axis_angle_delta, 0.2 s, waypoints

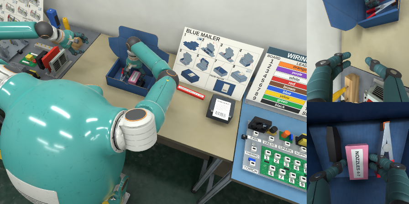R 524 -1 829, 0 -1 -100, -1 100 -1, 52, tips 0 -35 145, 12 34 146, -12 35 146. L 483 277 985, 62 -25 -74, -76 0 -64, 34, tips 0 26 145, 12 -25 147, -12 -25 146. Base. Camera -243 -363 1734, 57 17 -80, 36 -93 5

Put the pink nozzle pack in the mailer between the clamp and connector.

right position: -0.2 0.0 3.6; rotation: 0.00 0.00 -1.00 7.5; gripper: 5.8; thumb: 0.0 -0.4 0.0; index: 0.0 0.3 0.0; middle: 0.0 0.5 0.0
left position: 0.0 0.0 0.0; rotation: 0.20 -0.76 -0.62 0.1; gripper: 3.3; thumb: 0.0 0.0 0.0; index: 0.0 0.0 0.0; middle: 0.0 0.0 0.0
base: -0.1 0.0 0.0
